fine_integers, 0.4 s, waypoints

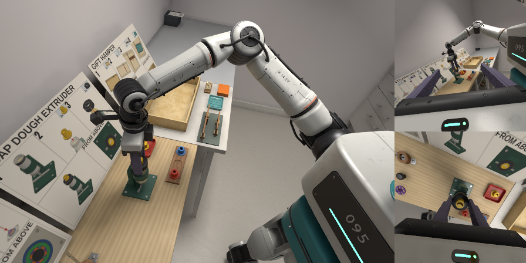R 533 -328 148, 0 0 -100, -16 -99 0, 50. L 346 101 348, 22 -97 -7, -97 -21 -10, 128. Base. Camera 497 73 721, -21 -65 -73, -98 19 12
53285,-32789,14766,-31316,2487,-32,5028,34609,10150,34810,13838,-12286,14019,12800,0,0,0

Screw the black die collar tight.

53411,-32770,14680,-27388,15314,-28,4045,34671,10144,34810,13843,-12280,14011,12800,-26,-1,0
